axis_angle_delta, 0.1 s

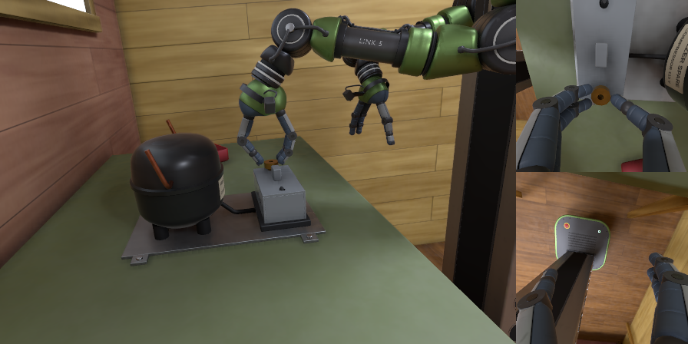R 160 -156 910, 0 0 -100, 26 -97 0, 126, tips 0 -75 146, 12 74 147, -12 74 147. L 476 78 948, -5 1 -100, 100 -5 -5, 26, tips 0 21 144, 12 -22 147, -12 -22 146. Base. Camera 564 766 1154, -8 -94 -32, -99 12 -8

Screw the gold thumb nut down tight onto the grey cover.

right position: 0.0 0.0 0.0
left position: -2.1 -0.8 3.9; rotation: 0.96 0.02 -0.28 7.3; gripper: 5.0; thumb: 0.0 1.2 0.1; index: 0.0 -1.1 0.0; middle: 0.0 -1.2 0.0
base: 0.0 0.0 0.0
